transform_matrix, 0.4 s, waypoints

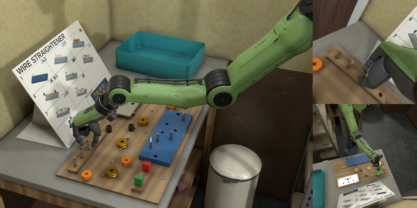R 675 -283 49, 0 0 -100, 95 -31 0, 10, tips 15 29 124, 15 64 126, 7 44 75, -10 40 66. Base. Camera 621 657 808, -14 -82 -55, -99 15 2
matrix: 0.311 0.950 -0.001 0.675 0.950 -0.311 0.001 -0.283 0.000 -0.001 -1.000 0.049; gripper: 0.010; thumb: 0.015 0.029 0.124; index: 0.015 0.064 0.126; middle: 0.007 0.044 0.075; ring: -0.010 0.040 0.066
base: 0.000 0.000 0.000

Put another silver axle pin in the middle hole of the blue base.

matrix: 0.311 0.950 -0.001 0.675 0.950 -0.311 0.001 -0.283 0.001 -0.001 -1.000 0.050; gripper: 0.000; thumb: 0.015 0.035 0.124; index: 0.016 0.055 0.126; middle: 0.006 0.043 0.074; ring: -0.010 0.041 0.065
base: 0.000 0.000 0.001
